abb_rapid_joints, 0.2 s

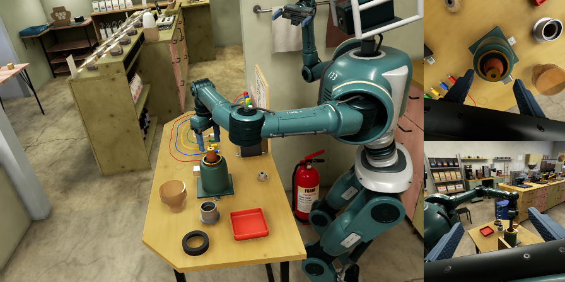R joints 50 44 24 117 -53 90 -16, 306 -244 521, 19 98 -7, 96 -18 21, 110. L joints 99 37 -95 87 -83 91 -155, 517 183 200, 1 0 -100, 42 91 1, 67. Torso joints 409. Base. Camera 87 1086 798, 36 -78 -51, -93 -35 -12
T_ROB_R: MoveAbsJ [49.9,43.8,24.0,117.3,-52.8,90.0,-15.8], vmax, fine, tool0;
T_ROB_R: g_MoveTo 110.0;
T_ROB_L: MoveAbsJ [98.9,37.0,-95.0,87.2,-83.4,90.5,-155.0], vmax, fine, tool0;
T_ROB_L: g_MoveTo 67.1;
Set_torso [408.5];
Set_base [0.0,0.0,0.0];

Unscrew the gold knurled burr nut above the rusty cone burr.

T_ROB_L: MoveAbsJ [96.7,36.8,-95.5,87.3,-84.8,88.7,-159.5], vmax, fine, tool0;
Set_base [-0.2,-0.1,0.0];
